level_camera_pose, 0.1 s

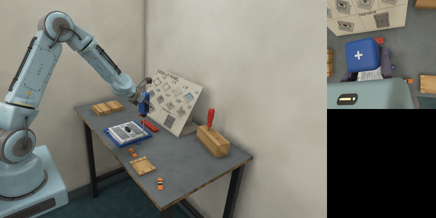R -63 467 1056, 56 64 53, 67 4 -74, 41. Base. Camera 1481, 2 43 90, 100 -4 0
R484617514556564553567504426041 B500500500

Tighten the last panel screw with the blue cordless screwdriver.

R485615514552561560567514428032
